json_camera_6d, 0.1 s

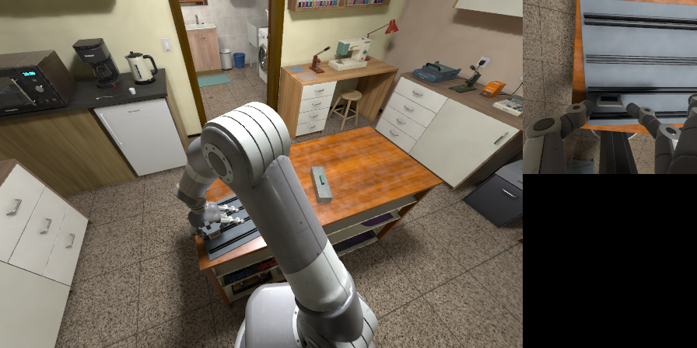R -204 234 816, 6 67 74, 89 -37 26, 57, tips 0 -41 176, 30 125 157, 0 39 178, -30 125 157. Camera 832, 0 -68 -73
{"arm": {"position": [-0.204, 0.234, 0.816], "rotation": [-0.451, -0.648, 0.613, 0.891, -0.370, 0.265], "gripper": 0.057, "thumb": [0.000, -0.041, 0.176], "index": [0.030, 0.125, 0.157], "middle": [0.000, 0.039, 0.178], "ring": [-0.030, 0.125, 0.157]}}

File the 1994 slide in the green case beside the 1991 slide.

{"arm": {"position": [-0.204, 0.241, 0.824], "rotation": [-0.452, -0.649, 0.612, 0.891, -0.370, 0.265], "gripper": 0.057, "thumb": [0.000, -0.041, 0.176], "index": [0.030, 0.125, 0.156], "middle": [0.000, 0.039, 0.178], "ring": [-0.030, 0.126, 0.156]}}
